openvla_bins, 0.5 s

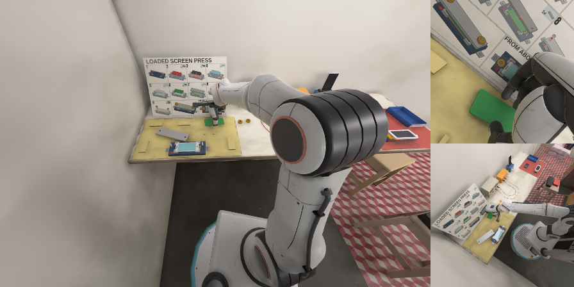R -12 -136 831, 0 62 79, -16 -77 61, 28, tips 23 34 165, 22 104 170, 9 62 105, -14 57 93, -30 55 84. Base. Camera 588, 0 -63 -78

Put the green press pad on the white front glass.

128 128 128 127 127 129 55 129 125 120 129 129 118 128 128 129 128 127 129 128 128 129 128 128 128
